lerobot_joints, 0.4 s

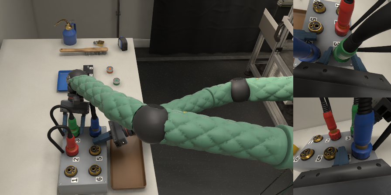R joints 63 -21 -81 61 -155 27 36, 738 648 93, 42 84 -33, 90 -45 0, 0. L joints 104 47 -132 64 -91 101 145, 835 692 104, -46 47 -75, 72 69 0, 59. Torso joints 647. Camera 45 1106 1183, 49 -51 -71, -67 -74 8
{"right_j1.pos": 63.4, "right_j2.pos": -20.7, "right_j3.pos": -80.9, "right_j4.pos": 61.2, "right_j5.pos": -154.9, "right_j6.pos": 27.0, "right_j7.pos": 35.6, "right_grip.pos": 0, "left_j1.pos": 104.4, "left_j2.pos": 47.3, "left_j3.pos": -131.6, "left_j4.pos": 64.0, "left_j5.pos": -90.7, "left_j6.pos": 100.9, "left_j7.pos": 145.1, "left_grip.pos": 53, "t1.pos": 647.3}

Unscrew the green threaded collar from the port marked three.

{"right_j1.pos": 63.5, "right_j2.pos": -20.7, "right_j3.pos": -81.1, "right_j4.pos": 61.1, "right_j5.pos": -154.4, "right_j6.pos": 27.2, "right_j7.pos": 35.5, "right_grip.pos": 0, "left_j1.pos": 104.5, "left_j2.pos": 47.4, "left_j3.pos": -131.5, "left_j4.pos": 64.1, "left_j5.pos": -90.7, "left_j6.pos": 100.8, "left_j7.pos": 145.0, "left_grip.pos": 36, "t1.pos": 647.0}
